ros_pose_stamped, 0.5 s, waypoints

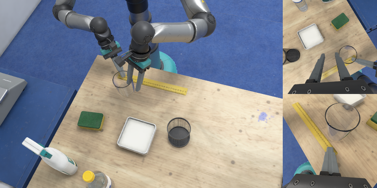R 375 68 17, 35 42 -84, 75 -66 -1, 0. L 473 180 141, 31 -17 -94, -39 -92 4, 34. Camera 866 473 938, -40 -28 -87, -35 93 -13
right_pose: {position: {x: 0.3754, y: 0.0677, z: 0.0174}, orientation: {x: -0.873, y: -0.395, z: -0.258, w: 0.124}}
right_gripper: {position: 0.0000}
left_pose: {position: {x: 0.4727, y: 0.1797, z: 0.1409}, orientation: {x: 0.965, y: -0.193, z: 0.169, w: 0.056}}
left_gripper: {position: 0.0340}

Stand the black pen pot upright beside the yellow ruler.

right_pose: {position: {x: 0.3750, y: 0.0669, z: 0.0134}, orientation: {x: -0.874, y: -0.395, z: -0.254, w: 0.122}}
right_gripper: {position: 0.0003}
left_pose: {position: {x: 0.5203, y: 0.2663, z: 0.1478}, orientation: {x: 0.983, y: -0.026, z: 0.183, w: 0.011}}
